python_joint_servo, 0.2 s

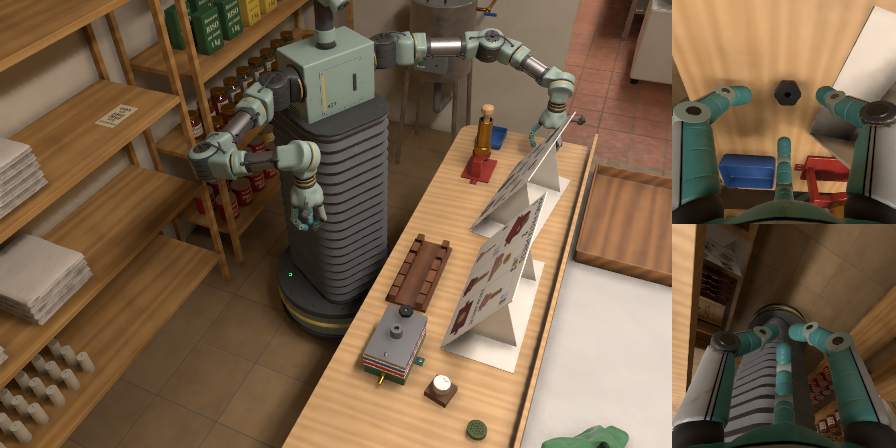R joints 81 64 -72 113 -134 125 -22, 432 -350 182, 0 0 -100, -89 -45 0, 14, tips 0 -15 147, 13 8 147, -13 8 146. L joints 92 62 -117 52 -98 85 -62, 488 617 68, 0 0 -100, 91 -41 0, 76, tips 0 46 146, 40 -23 146, -40 -23 146. Torso joints 385. Base. Camera 1518 -935 1278, -63 39 -67, 57 82 -5
right.servo_j([1.406, 1.120, -1.258, 1.965, -2.337, 2.176, -0.391])
right.gripper.move(0.014)
right.move_thumb(0.000, -0.015, 0.147)
right.move_index(0.013, 0.008, 0.147)
right.move_middle(-0.013, 0.008, 0.146)
left.servo_j([1.613, 1.088, -2.038, 0.908, -1.709, 1.481, -1.082])
left.gripper.move(0.076)
left.move_thumb(0.000, 0.046, 0.146)
left.move_index(0.040, -0.023, 0.146)
left.move_middle(-0.040, -0.023, 0.146)
torso.move(0.385)
base.move(0.000, 0.000, 0.000)

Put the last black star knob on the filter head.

right.servo_j([1.407, 1.121, -1.258, 1.966, -2.338, 2.176, -0.391])
right.move_thumb(0.000, -0.014, 0.147)
left.servo_j([1.587, 1.069, -2.029, 0.889, -1.696, 1.465, -1.095])
